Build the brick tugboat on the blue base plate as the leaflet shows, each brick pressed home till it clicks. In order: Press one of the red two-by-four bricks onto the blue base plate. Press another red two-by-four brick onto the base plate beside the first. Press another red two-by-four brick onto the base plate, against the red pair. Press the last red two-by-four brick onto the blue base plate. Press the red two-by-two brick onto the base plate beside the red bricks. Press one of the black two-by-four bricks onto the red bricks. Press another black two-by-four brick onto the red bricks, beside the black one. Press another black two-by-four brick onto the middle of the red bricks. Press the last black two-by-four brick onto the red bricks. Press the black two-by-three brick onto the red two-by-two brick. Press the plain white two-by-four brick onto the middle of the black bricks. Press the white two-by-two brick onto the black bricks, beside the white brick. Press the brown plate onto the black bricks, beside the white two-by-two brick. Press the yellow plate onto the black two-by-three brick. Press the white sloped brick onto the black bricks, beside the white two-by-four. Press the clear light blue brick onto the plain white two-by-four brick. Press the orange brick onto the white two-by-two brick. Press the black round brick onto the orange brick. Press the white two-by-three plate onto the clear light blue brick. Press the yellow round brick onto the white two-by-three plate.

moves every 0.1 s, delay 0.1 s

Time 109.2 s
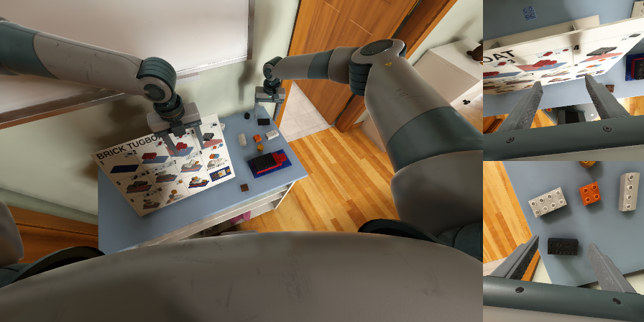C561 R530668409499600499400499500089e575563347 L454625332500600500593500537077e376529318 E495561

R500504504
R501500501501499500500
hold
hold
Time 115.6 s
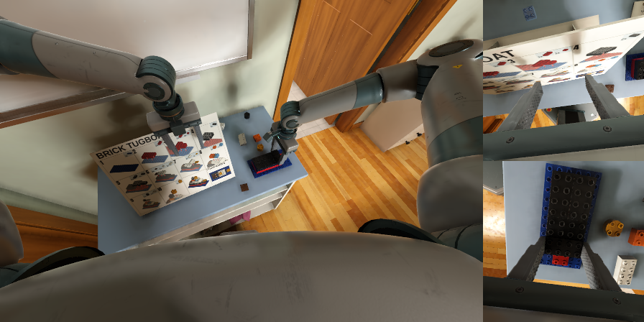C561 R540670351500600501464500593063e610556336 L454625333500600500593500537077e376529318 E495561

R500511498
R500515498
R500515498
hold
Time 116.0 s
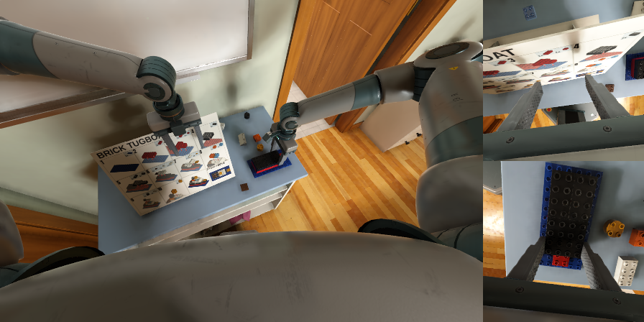C561 R540671352500600501464499593063e609557337 L454625333500600500593500537077e376530319 E495561

hold
R500507499 L496492504500498500500
R500501499 L491483509500496500479
R500500499 L484471516501493500500
R500500499500500500515 L478463521501491501500
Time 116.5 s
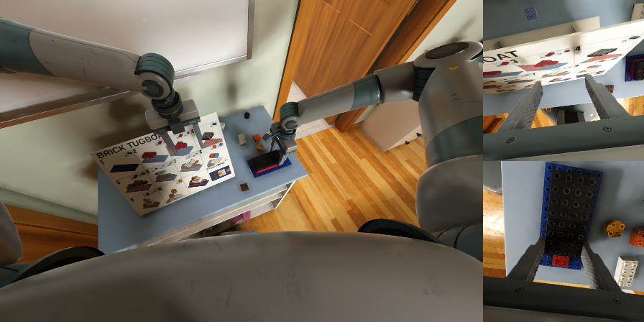C561 R540671351500600501464500593063e609557336 L451620335500600500592500540056e373527316 E495561

L471456526501488501500e483476480
R500498498 L465455530500486501500e485477480
R500489499 L460463534500482501500
R502479500 L457476536501479502500
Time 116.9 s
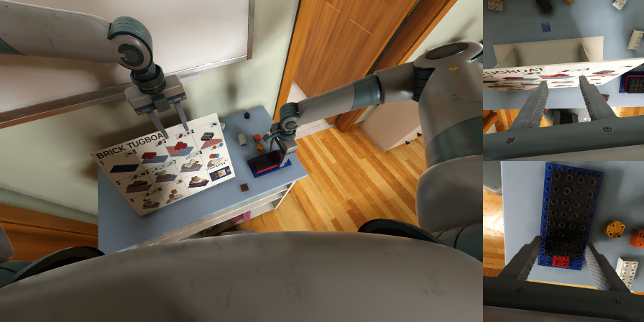C561 R540671351500600500464500593078e609557336 L442608344499600500585501552056e367520308 E495561

R513469508e512477495 L455497534501477502500
R526465516 L457518530501477502500
R541463527 L462539523501478503500
R552464533 L469553518501479503500e498527506
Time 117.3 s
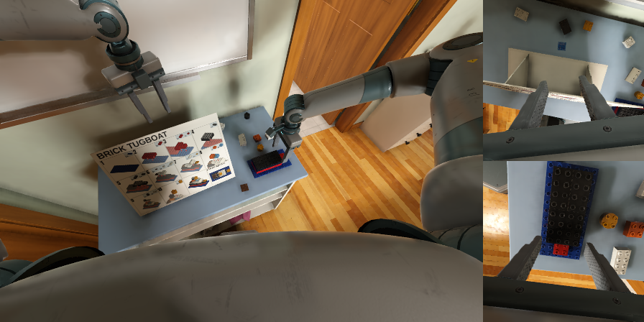C561 R547660356500600501464500593078e616548333 L426610357497600500566502575056e363523305 E495561

R558465538 L475562515501482503500e501531509
R560468538 L479567514501485503500e505532512
R555472536 L483566514502488502500
R549477532 L486562515502491502500
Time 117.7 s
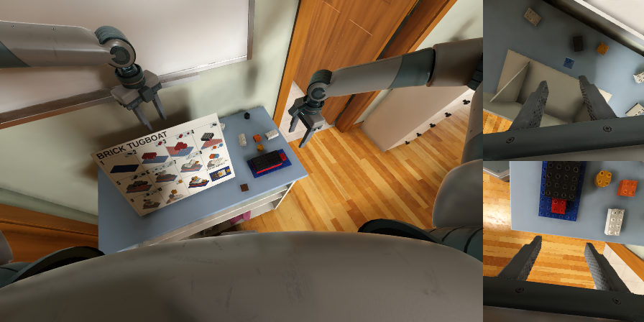C561 R564649367500600500464500593078e628541324 L418629362494600499551504586056e364534308 E495561

R538485525500500500500e510495491 L490554515503494502500
R528494517e504497496 L492547515503497503500
R516499509 L495539515504499503500
L496534516504501504500
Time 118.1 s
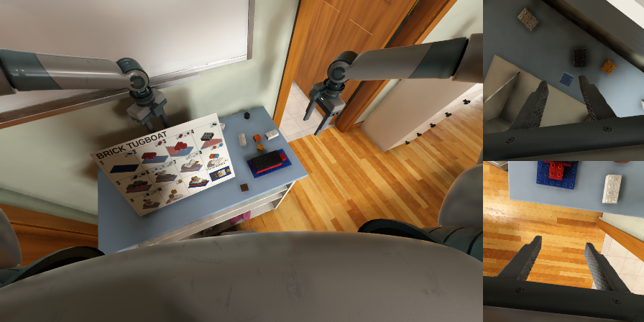C561 R577645376500600500464500593078e631540320 L414648367491600501545503589056e367543313 E495561

Re498500502 L498529518505503504500e517516515
R500499499 L499527518505505505500
L500526519505506505500
L500526518504506505500
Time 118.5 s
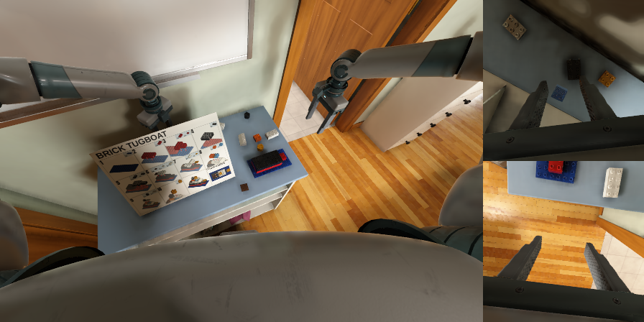C561 R578645377500600500464500593078e631539320 L414658374486599506548501588056e373549317 E495561

L500525516504505504500
L500522511
L500514505502502501500
hold
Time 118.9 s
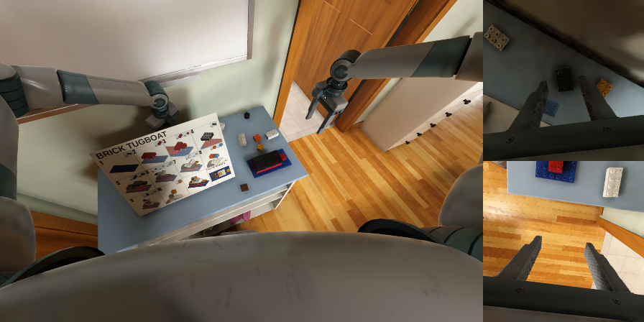C561 R578645376500600500464500593078e631539320 L414668379483598510552500585056e377554320 E495561

hold
hold
hold
hold
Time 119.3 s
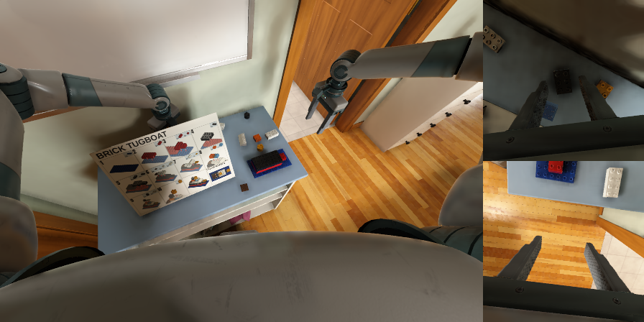C561 R578645377500600500464500593078e631539320 L414668379483598511553500585056e377554320 E495561

L499500499
L498500499
hold
L499499499
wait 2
L500505499
